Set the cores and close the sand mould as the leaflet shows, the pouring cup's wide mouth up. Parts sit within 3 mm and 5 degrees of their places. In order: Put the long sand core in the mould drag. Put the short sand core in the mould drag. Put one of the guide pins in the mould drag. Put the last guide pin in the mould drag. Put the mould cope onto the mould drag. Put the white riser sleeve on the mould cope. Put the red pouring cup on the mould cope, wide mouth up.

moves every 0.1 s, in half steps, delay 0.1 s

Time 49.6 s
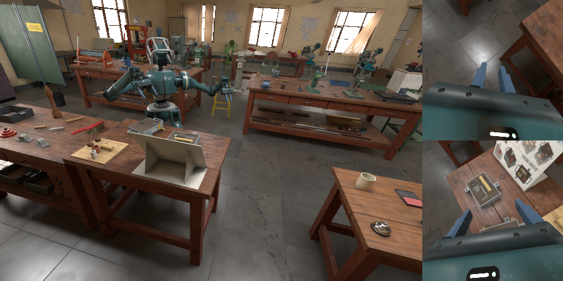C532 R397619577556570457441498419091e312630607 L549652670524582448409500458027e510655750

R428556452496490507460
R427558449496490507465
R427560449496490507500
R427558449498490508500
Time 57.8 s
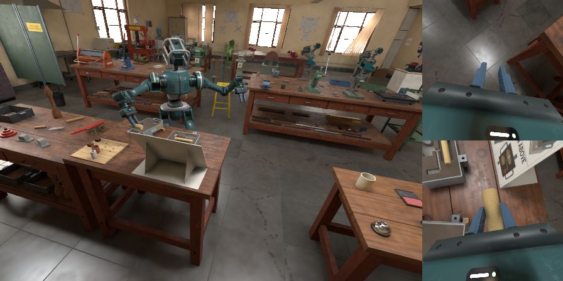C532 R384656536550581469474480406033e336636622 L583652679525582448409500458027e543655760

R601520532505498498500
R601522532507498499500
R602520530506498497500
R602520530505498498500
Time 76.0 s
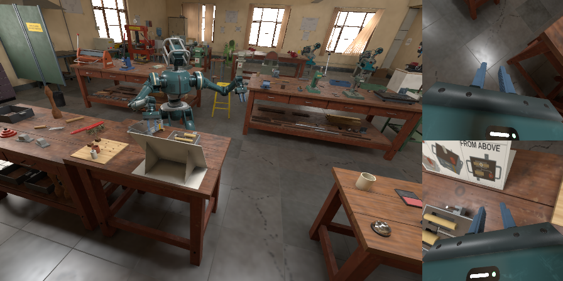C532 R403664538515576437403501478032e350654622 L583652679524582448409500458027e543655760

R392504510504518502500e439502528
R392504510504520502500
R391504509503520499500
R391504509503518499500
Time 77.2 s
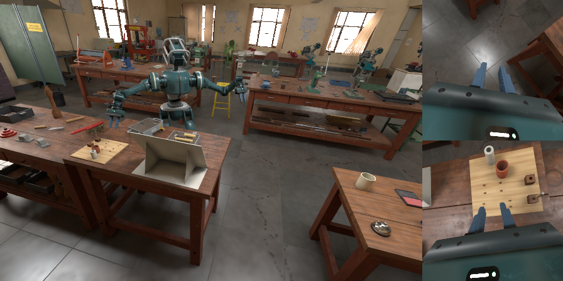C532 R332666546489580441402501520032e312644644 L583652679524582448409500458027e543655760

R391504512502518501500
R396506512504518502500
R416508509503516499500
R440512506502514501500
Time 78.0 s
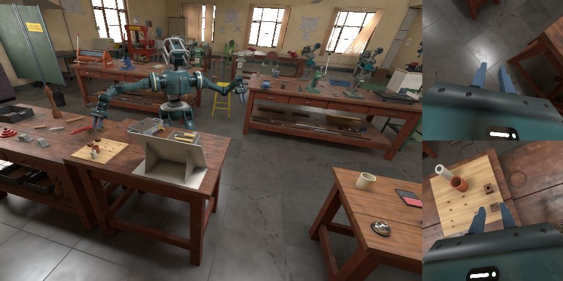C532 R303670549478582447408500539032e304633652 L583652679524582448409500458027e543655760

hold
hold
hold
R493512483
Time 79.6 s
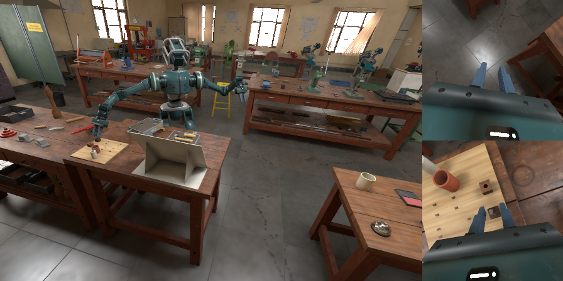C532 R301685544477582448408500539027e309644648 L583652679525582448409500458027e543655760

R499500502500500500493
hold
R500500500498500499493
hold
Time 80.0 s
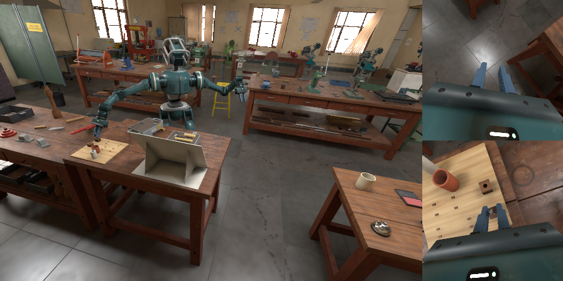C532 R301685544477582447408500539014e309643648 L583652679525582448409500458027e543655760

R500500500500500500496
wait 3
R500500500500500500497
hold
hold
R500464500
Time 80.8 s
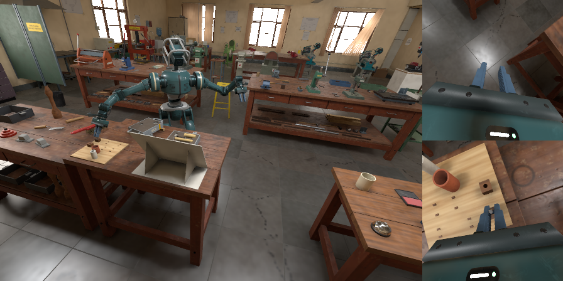C532 R301685544477582447408500539009e309643649 L583652679525582448409500458027e543655760

R503428499
R513406500
R528406504
R556430510500490500500
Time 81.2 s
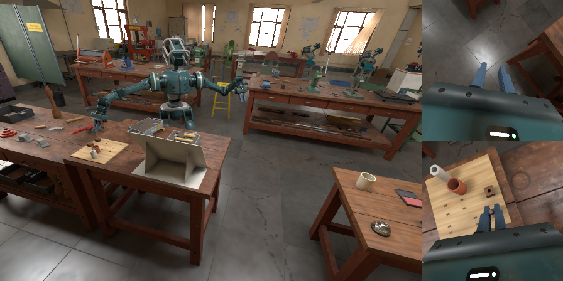C532 R302673545478582447408500539009e308640648 L583652679525582448409500458027e543655760

R585460514500480500500
R602480517500476500500e504510497
R609488518500478500500e509516491
R610492519500478500500
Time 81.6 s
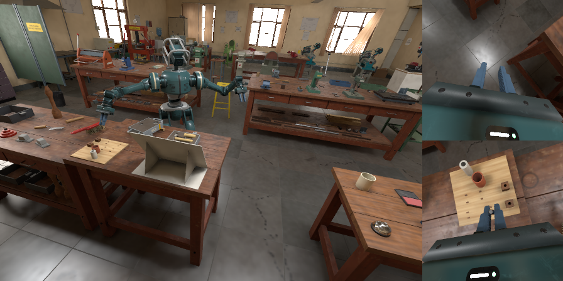C532 R319662547484582445404500528009e308639647 L583652679525582448409500458027e543655760

R610492519500478500500
R610492519501478498500
R610492519501478498500
R610492519500478500500
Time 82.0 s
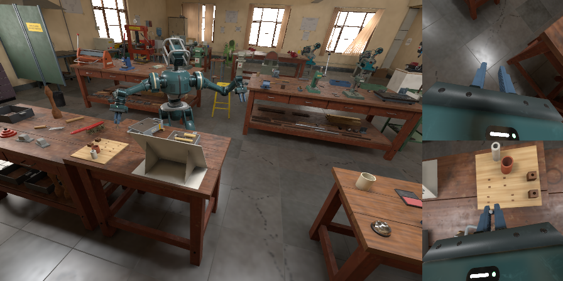C532 R343660551493582443401500512009e312643643 L583652679525582448409500458027e543655760

R609492521500478500500
R609494521501476498500
R610494519501476498500
R610494519500478500500
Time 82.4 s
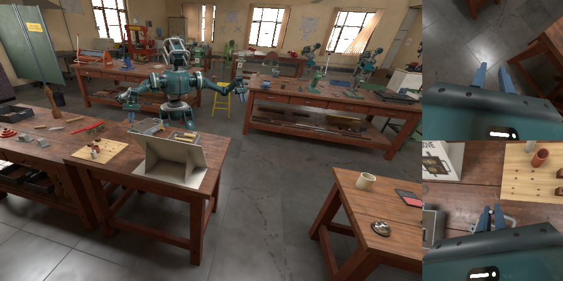C532 R368659556503582443400500495009e320648636 L583652679525582448409500458027e543655760

R609496521500478500500
R609496521501478498500
R609496521501480498500
R609498521500480500500e571516470
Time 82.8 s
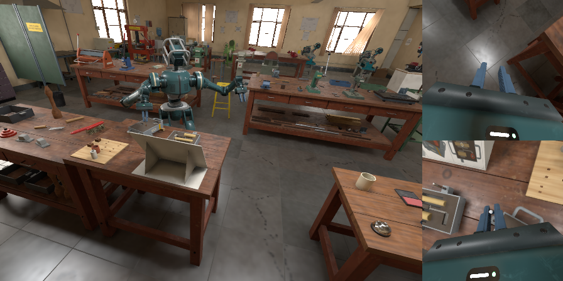C532 R392658560512582444402500478009e333651628 L583652679525582448409500458027e543655760

R611500522498478499500
R611500522498478499500
R609500521500480500500
R609502521501480498500
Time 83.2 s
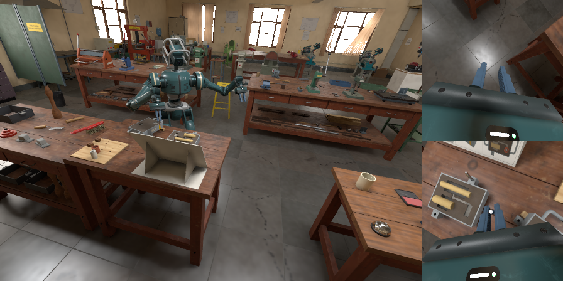C532 R416657564521582446407500463009e348654622 L583652679525582448409500458027e543655760

R609502521501480498500
R608502522500480500500
R608502522498478499500
R610502523499478497500
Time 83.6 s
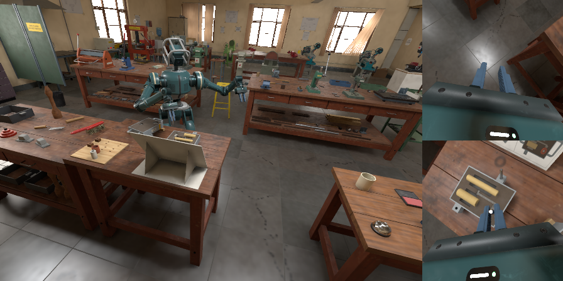C532 R440658568528582451414500450009e365653618 L583652679525582448409500458027e543655760

R608504522501480498500e581494501
R608502522500480500500e584490505
R607508521500480500500
R585530519499482497500
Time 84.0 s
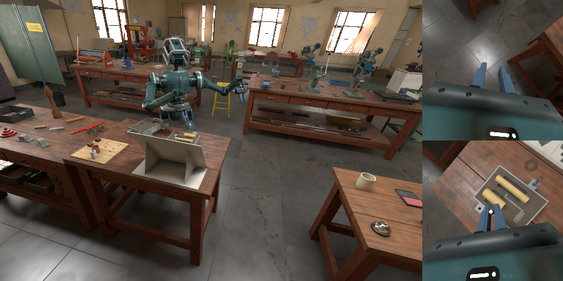C532 R465659573536582456423500437009e383651618 L583652679525582448409500458027e543655760

R559552514499484497500
R528554506500488500500
R508542502500494500500
R500526500
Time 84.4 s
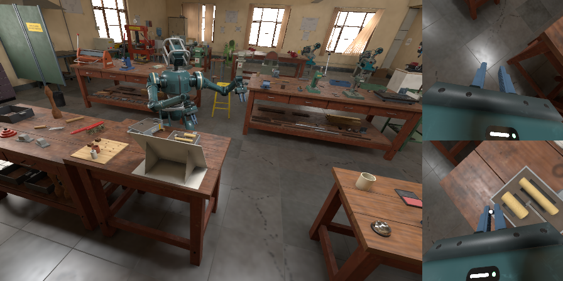C532 R479668576541582460431500428009e391652620 L583652679525582448409500458027e543655760

R498514499
hold
hold
hold
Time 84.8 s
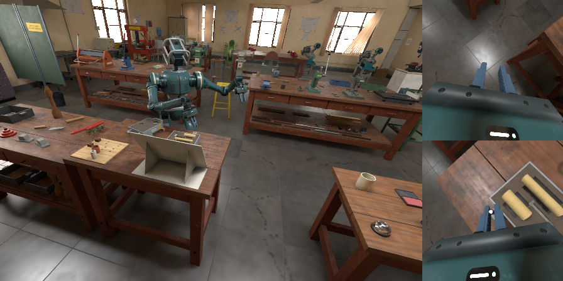C532 R479672576541582461431500427009e390654621 L583652679525582448409500458027e543655760

R496512503
R495524504
R498526504
R502522501
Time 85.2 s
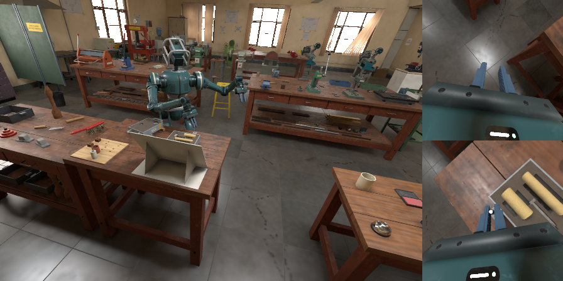C532 R478674576541582461431500427009e389656621 L583652679524582448409500458027e543655760

R500526500
R500528500
R498526499
R497520501
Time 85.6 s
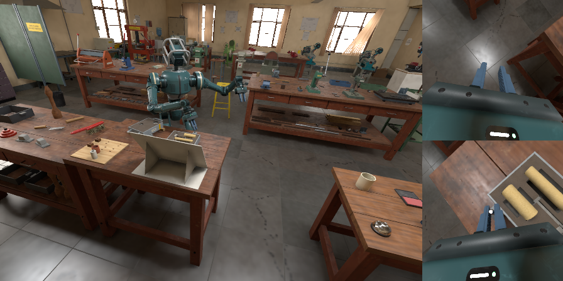C532 R478680576542582461431500427009e388658622 L583652679524582448409500458027e543655760

R498512499498500499500
hold
R498504499
hold
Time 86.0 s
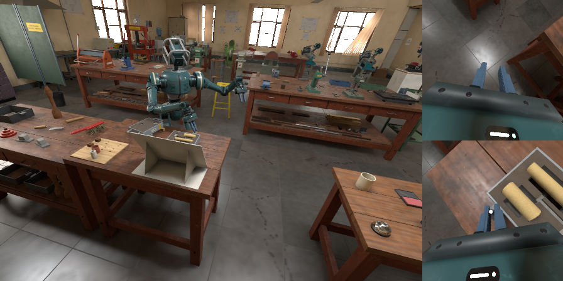C532 R478682576543581460432500427009e387660623 L583652679525582448409500458027e543655760

R498504499502500501515
hold
hold
hold
hold
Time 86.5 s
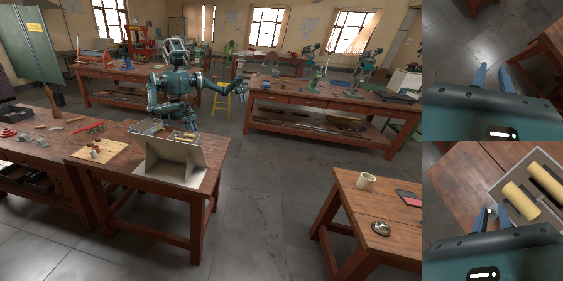C532 R478683576542582461432501427024e387660623 L583652679524582448409500458027e543655760

hold
hold
R500474500
R500446500
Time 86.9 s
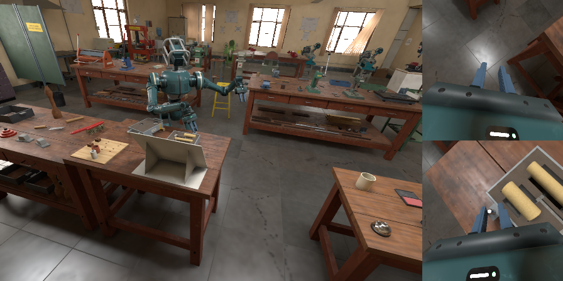C532 R478683576542582461432500427024e387660623 L583652679524582448409500458027e543655760

R500424500
R500416500e517464489
R500414500499500502500
R500420500
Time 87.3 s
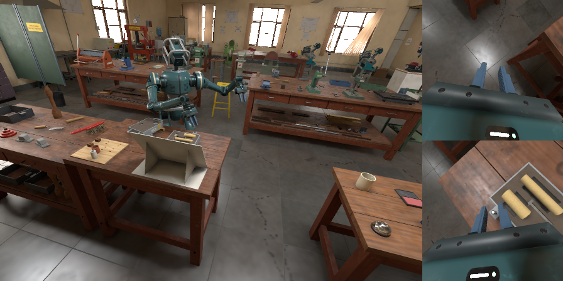C532 R478668576542582461431500427024e390653620 L583652679525582448409500458027e543655760

R501436498
R501456498
R500478500
R500492500
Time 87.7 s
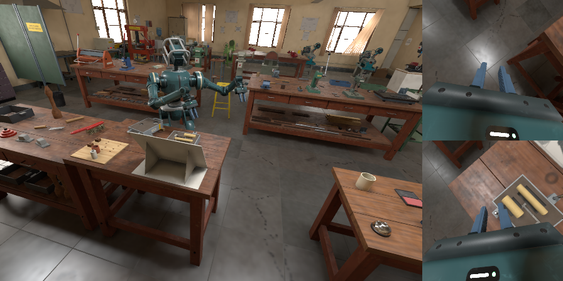C532 R478653576542582460431500427024e392645618 L583652679525582448409500458027e543655760

hold
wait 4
R500502500
hold
hold
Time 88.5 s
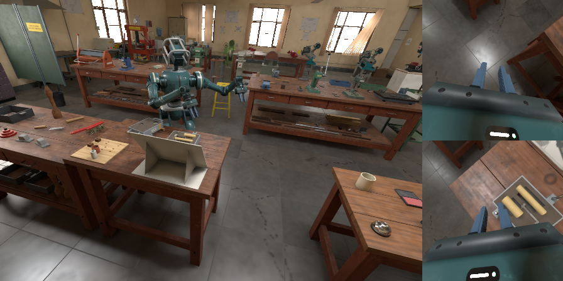C532 R478653576542582460431500427024e393645618 L583652679524582448409500458027e543655760

hold
B500501498
B501502493
B501503486
B501505478
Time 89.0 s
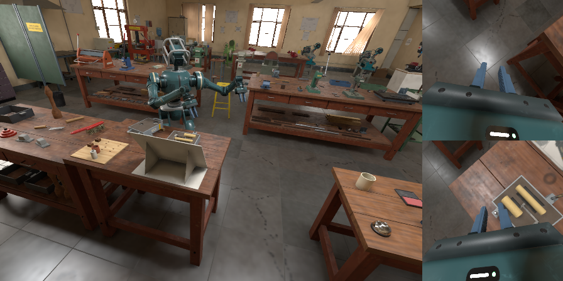C532 R477653576541582460431500428024e392645619 L583652678524582448409500458027e544655759

B502506470
B503507463
B503509457
B503510451
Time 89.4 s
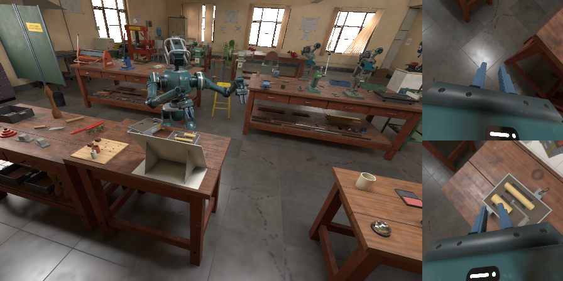C532 R467653572538582457425500434024e386645622 L581652664519582446406500466027e549655748

B504511445
B504512439
B505513434
B505514429
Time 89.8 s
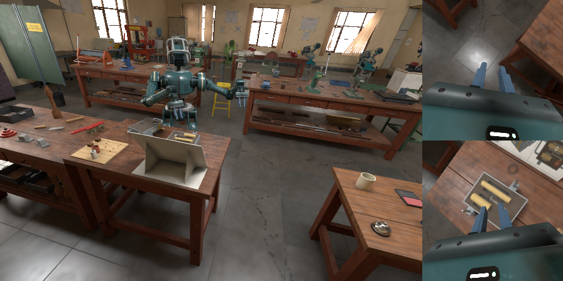C532 R446653566530582451415500447024e374645629 L574652638510582443402500482027e556655727

B505515426
B506516423
B506516420
B506516418
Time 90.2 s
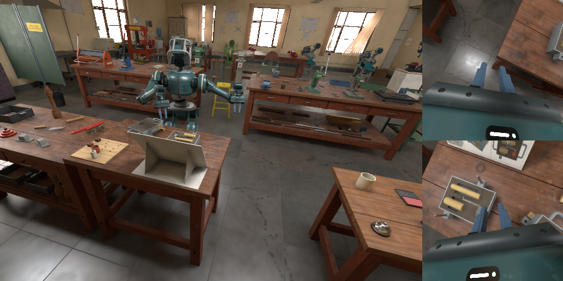C532 R417653564519582445405500468024e361645641 L558652606497582443400500505027e561655696

B506516418
B506517418
B506517417
B506516418
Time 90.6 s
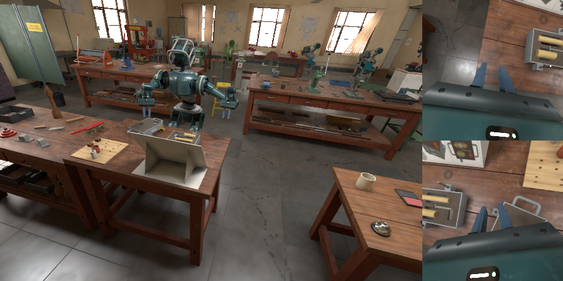C532 R385653570504582442400500492024e350645658 L532652575483582445404500530027e557655661

B506515420
B506515423
B506515427
B505514430
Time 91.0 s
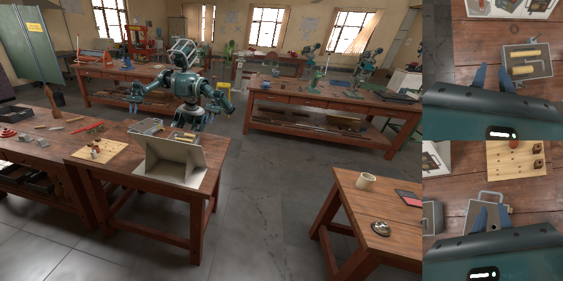C532 R355653583490582443401500517024e343645677 L499652552470582451415500552027e545655630

B505513434
B504512439
B504511445
B503510451
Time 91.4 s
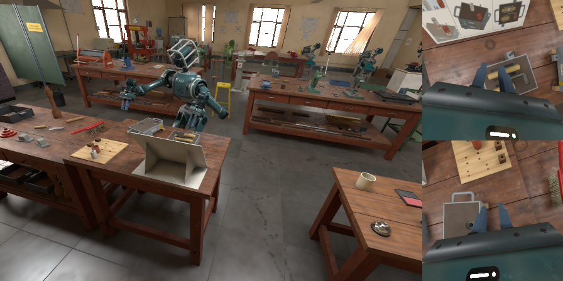C532 R334653599479582446407500537024e342645693 L469652539461582458427500568027e529655606

B503509457
B502508463
B502506470
B502504478
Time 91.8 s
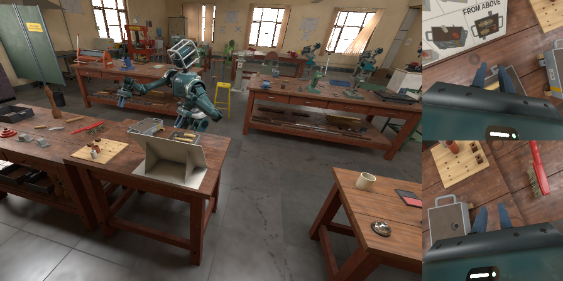C532 R323653611472582450413500549024e343645704 L448652534456582464437500578027e517655593

B501503486
B500502493
hold
hold
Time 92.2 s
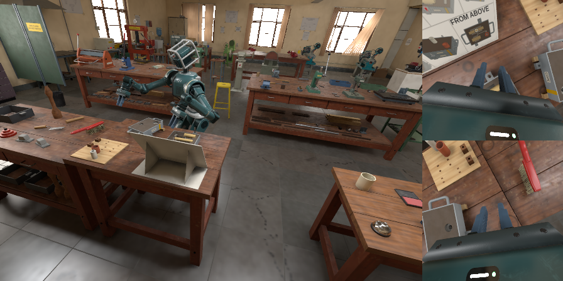C532 R319653616469582451415500553024e343645708 L440652533454582466441500581027e512655588

hold
R512504502501494503512 L484504505500506500509
R528506504502486505500 L467508511500514500500
R542512507504478509500 L451512514500518500500
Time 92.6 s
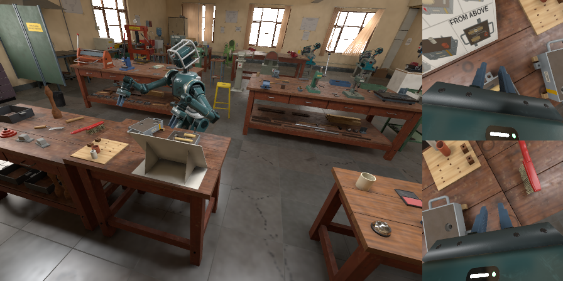C532 R320653616470582451414499551028e343645708 L439653534453582467442500582031e512654588

R554514509508470511500 L440514518500522500500
R561516510507466513500 L432516520500526500500
R562516511507466513500 L429516523502528501500
R565516510507466513500 L426516524501530503500
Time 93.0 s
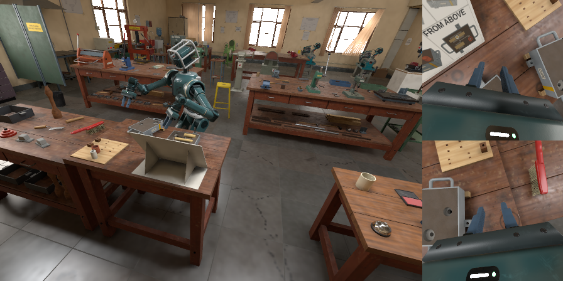C532 R331656618473581449406490533036e343648712 L426656538449582475456500590036e510649585

R565518510507466513500 L426516524499530502500e468484478
R562518511507466513500 L428518524500528500500e450510480
R562516511507466513500 L426518524502528501500
R565516510507466513500 L426518524499530502500
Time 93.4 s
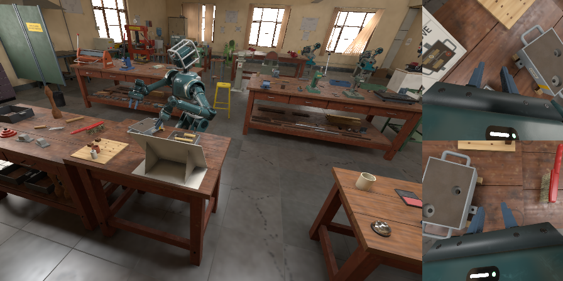C532 R345660620478582447403478507036e343651714 L411659543445582487476500597036e503646580

R565518510507466513500 L426516524499530502500
R565518510507466513500 L426516524500528500500
R564516512507466513500e506508494 L428516524500528500500
R564516512507464513500e507506492 L428516524499528502500
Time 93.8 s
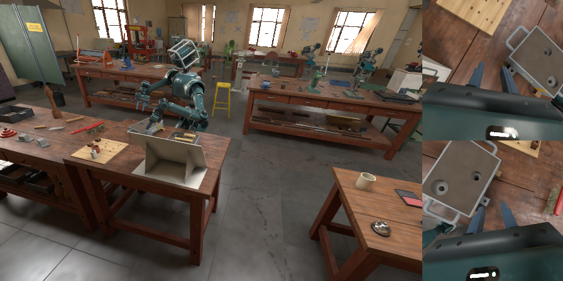C532 R359663622483583446407469481036e343652714 L394663548443582499499500600036e486652577

R565518510507464513500e507504490 L428516524500528500500
R565516510507466513500 L429518523500528500500
R564518512507466513500 L429518523500528500500
R564516512507466513500 L430518524500528500500
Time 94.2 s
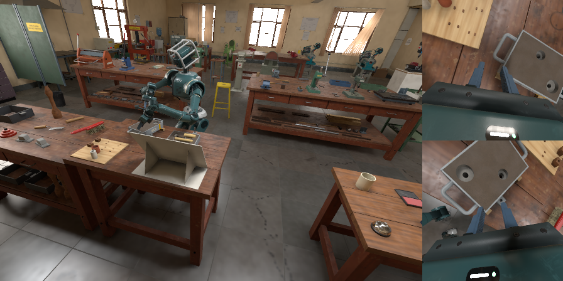C532 R373667625489584447419462455036e345653712 L378667553444582512520500598036e470654577

R564516512507466513500 L433516523499528502500
R564516512507466513500 L439514519499524502500
R562516511507466513500 L448512517500520500500
R555514512508470511500 L461510513500516500500
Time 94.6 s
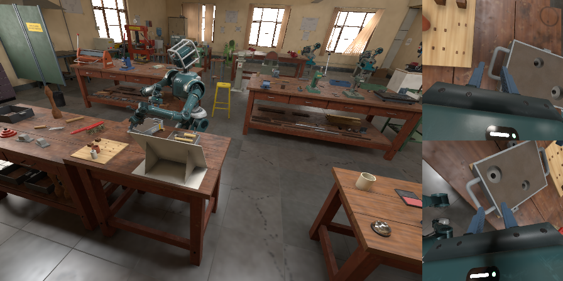C532 R388671627494586449438457435036e346652708 L364671558448582523540500592036e454653579

R545512509504476509500 L473506508500512500500
R529508505502486505500 L484504505
R516504504501492503500 L489502503500502500500
R506502501502496501500 L495502502499502502500
